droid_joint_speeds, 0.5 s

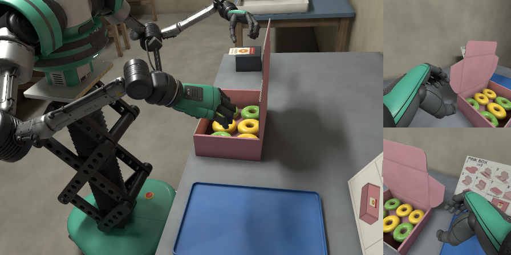R joints 28 57 -12 104 79 -62 20, 534 -259 1032, 3 51 -86, 99 12 10, 49, tips 15 15 124, 21 79 125, 4 79 125, -12 80 121, -28 82 110. L joints 21 32 13 90 92 -72 -15, 537 281 1025, 10 -77 -63, -89 21 -40, 50, tips 15 -14 124, 21 -79 125, 4 -79 126, -13 -80 122, -28 -82 109. Torso joints 294. Base. Camera 695 -891 1442, -26 78 -56, 96 25 -10

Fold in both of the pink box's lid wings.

[0.31, -0.26, -0.13, -0.27, -0.31, 0.03, 0.65, 0.48, 0.000, 0.000, 0.000, 0.000, 0.000, 0.000, 0.000, 0.000, 0.000, 0.000, 0.000, 0.000, 0.000, 0.000, 0.000, 0.03, 0.01, -0.04, 0.04, -0.23, 0.21, 0.82, 0.48, 0.000, 0.000, 0.000, 0.000, 0.000, 0.000, 0.000, 0.000, 0.000, 0.000, 0.000, 0.000, 0.000, 0.000, 0.000, 0.000, 0.000, 0.000, 0.000]
